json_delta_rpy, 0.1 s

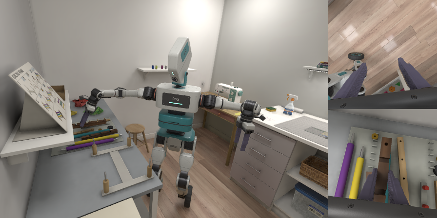R 352 -656 128, 31 -34 -89, -71 -70 2, 26. L 301 451 174, 0 0 -100, 97 26 0, 80. Base. Camera 1283 189 709, -91 -22 -35, -26 96 7

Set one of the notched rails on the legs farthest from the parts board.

{"right": {"position": {"x": 11.3, "y": 20.0, "z": 6.8}, "grip": 0.12}}
